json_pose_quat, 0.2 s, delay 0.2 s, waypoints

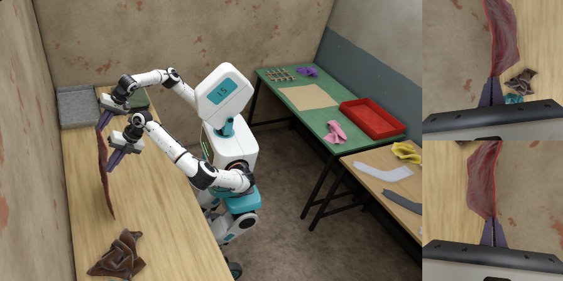R 630 -108 1185, 54 7 -84, 83 10 55, 4. L 599 147 1185, 54 6 -84, -83 -10 -54, 3. Base. Camera 550 1067 2134, -28 -70 -66, -96 27 11
{"right": {"position": [0.630, -0.108, 1.185], "rotation": [0.189, 0.636, 0.717, 0.213], "gripper": 0.004}, "left": {"position": [0.599, 0.147, 1.185], "rotation": [0.211, -0.718, 0.636, -0.187], "gripper": 0.003}, "base": [0.000, 0.000, 0.000]}

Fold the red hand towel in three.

{"right": {"position": [0.629, -0.109, 1.184], "rotation": [0.184, 0.637, 0.718, 0.211], "gripper": 0.006}, "left": {"position": [0.598, 0.147, 1.184], "rotation": [0.209, -0.719, 0.637, -0.186], "gripper": 0.000}}
